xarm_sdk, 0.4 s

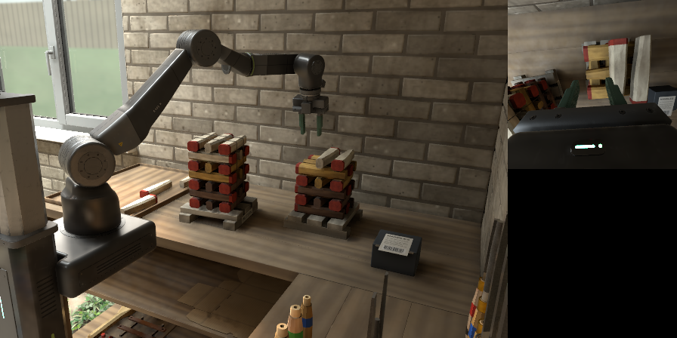R 689 -373 320, 18 0 -98, 3 -100 0, 47. Base. Camera -689 -893 625, 84 45 -29, 47 -88 1
arm.set_servo_cartesian([689.3, -372.9, 320.4, 179.9, -10.3, 1.7])
arm.set_gripper_position(365)
base.move(0.0, 0.0, 0.0)

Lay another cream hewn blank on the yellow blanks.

arm.set_servo_cartesian([676.4, -273.5, 331.6, 180.0, -8.7, 1.7])
base.move(0.1, 0.1, 0.0)
